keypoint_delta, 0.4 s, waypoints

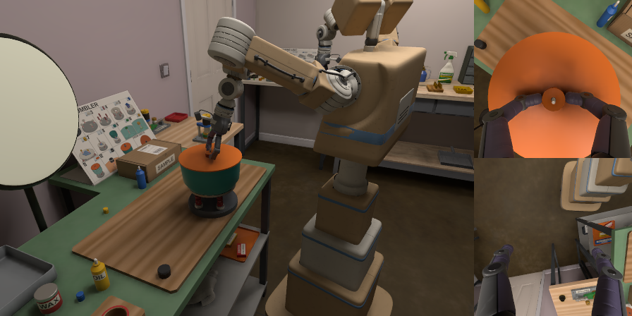R 404 339 1472, 0 100 0, -62 0 -78, 126, tips 0 -74 146, 0 74 147. L -98 439 900, -33 94 -8, -24 0 97, 32, tips 0 25 130, 0 -23 130. Base. Camera 1495, -1 45 90, 100 1 0

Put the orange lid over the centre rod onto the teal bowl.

R500500500 L500472499497501510501501492t500504500i500494500 B500500500
